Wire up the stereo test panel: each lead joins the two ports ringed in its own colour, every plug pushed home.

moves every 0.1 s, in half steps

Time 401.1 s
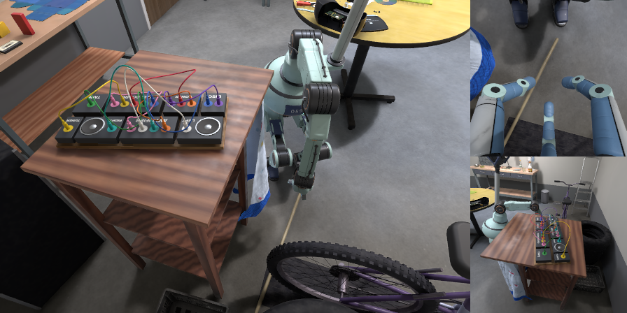C551 R565799438513591540590506457048t500468647i527516647m473516647e563655433

R492604505490500505500
R494604500488500505500
R494604496488500505500
R492604494486500505500
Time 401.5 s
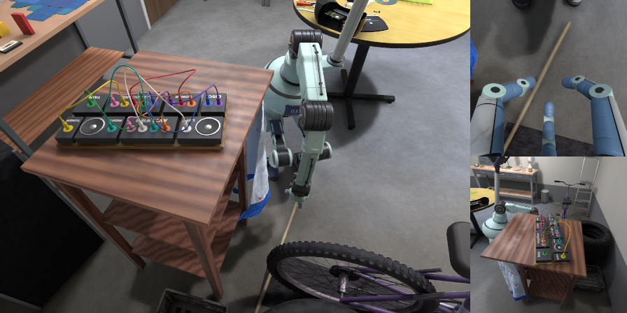C551 R563822438509594533590506457048t500468647i527516647m473516647e563675435

R493604490484500505500
R493600484480500505500
R493596480478500505500
R493588478480498505500
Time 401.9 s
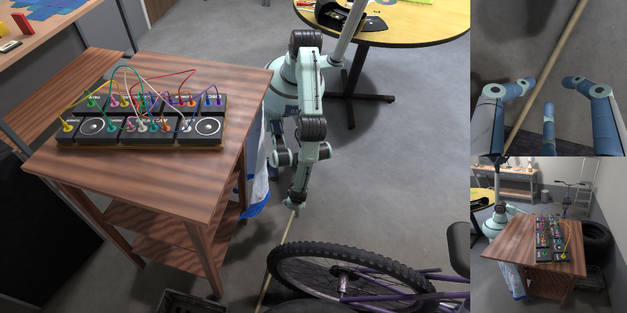C551 R562844434506598520590503456048t500468647i527516647m473516647e563696441

R495572476482498505500
R497558478482500503500
R497544482484500501500
R497524490
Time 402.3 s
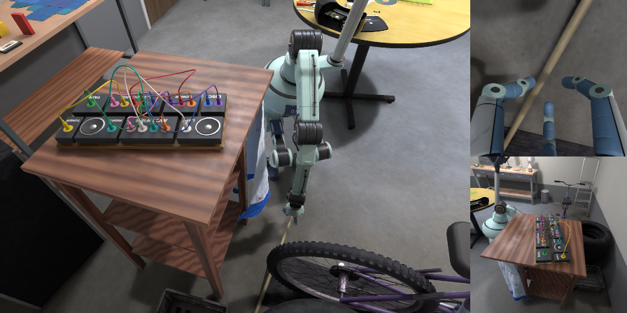C551 R561856430504600509590500457048t500468647i527516647m473516647e563709448

R498508496
hold
hold
R502514504496500502500
R504528508494500504500
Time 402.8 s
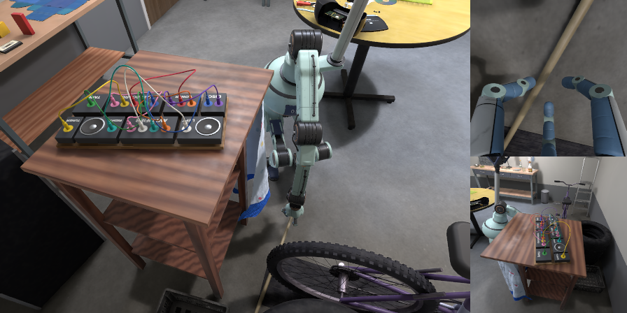C551 R561857429504600507590500457048t500468647i527516647m473516647e563711449

R503534510492500504500
R503532510492500504500
R505532508492500504500
R505530508492498504500
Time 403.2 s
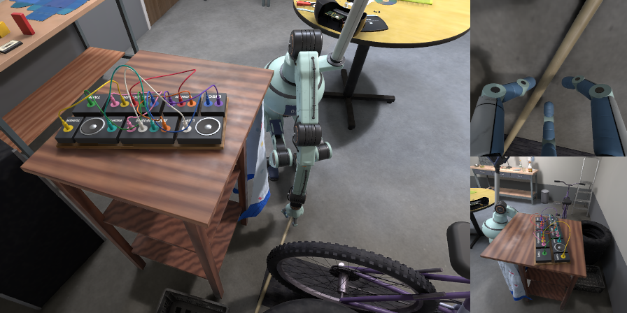C551 R562865431501600502590500457048t500468647i527516647m473516647e565718454

R502518506
R500506502
hold
hold
hold
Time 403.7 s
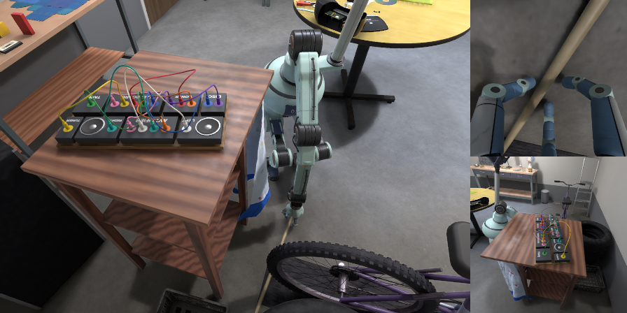C551 R562867432500600499591500458048t500468647i527516647m473516647e565721456

R500504500
R500508500
R500508498
R500508500
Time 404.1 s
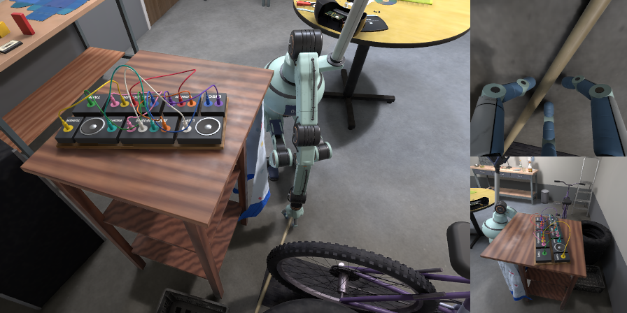C551 R562868432500600500591500458048t500468647i527516647m473516647e565722458

R500510500
R500510500
R500510500
R500500500
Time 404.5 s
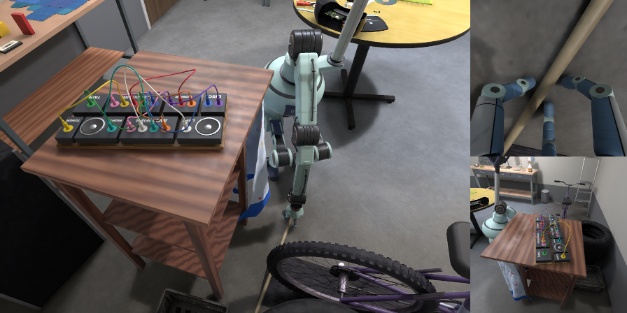C551 R562870432500600500591500458048t500468646i527516646m472516646e565725460

hold
hold
hold
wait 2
R498500504502500500500t500502500i499499500m502499500
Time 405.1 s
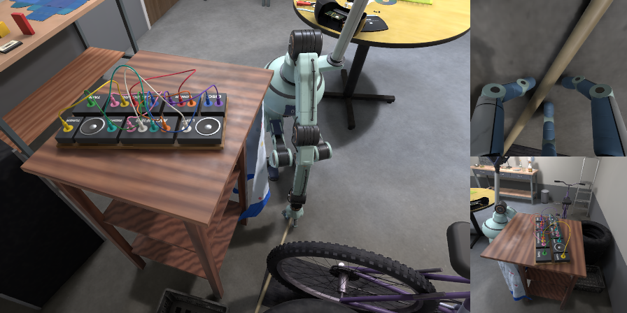C551 R562870432500600500591500458048t500468647i527516646m472516646e565724460

R496500504t500505500i496497500m504497500
Rm504497500
Rt500505500i496498500m504497500
Rt500505500i496498500m504497500
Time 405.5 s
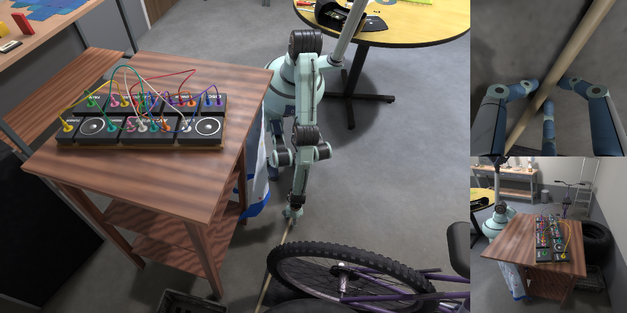C551 R561870432500600500591500458038t500474646i523513646m476514647e565724460

Rt500505500i496498500m504497500
R500500502t500505500i496498500m505497500
Rt500505500i496498500m505497500
Rt500505500i496498500m505497500
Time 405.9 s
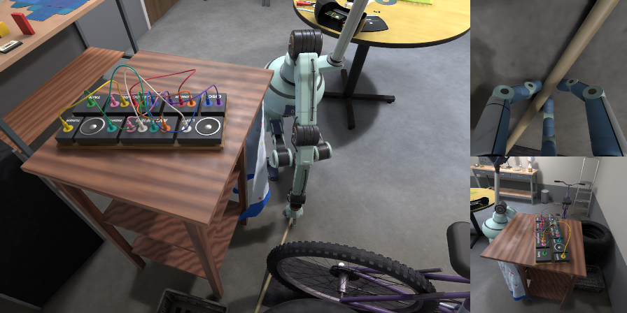C551 R561869432500600500591500458028t500480647i519511647m480511647e565724460

Rt500500499i496497500m505497500
Rt500499500i496497500m501500500
Ri495496500
Ri495496500m500500499
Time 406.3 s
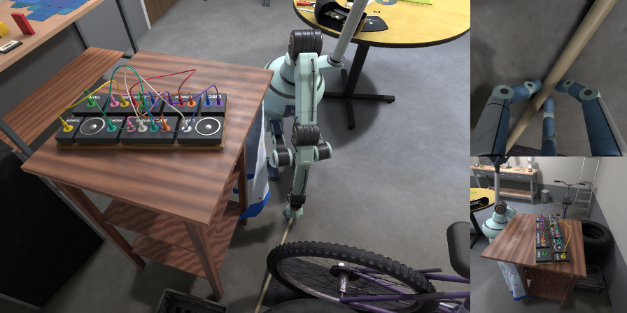C551 R561869432500600500591500458025t500478647i515509647m481511647e565724460

Rt500502499i499499499m502499499
Rt500508497i493495496m509495496
Rt500514494i487491491m516491492
R500500498t500517493i483488489m518489490
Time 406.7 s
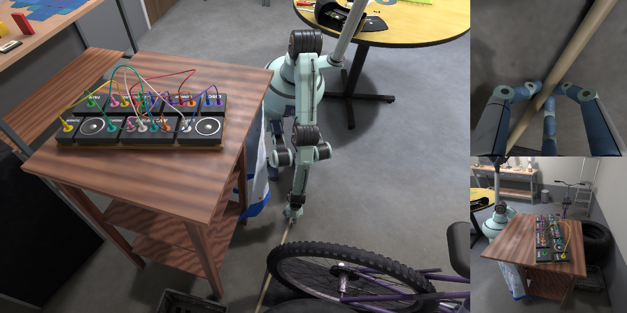C551 R561870433500600500591500458014t500480647i508508644m490509643e565724460

Rt500516492i487488491m512490493
Ri489489493m509491494
hold
hold
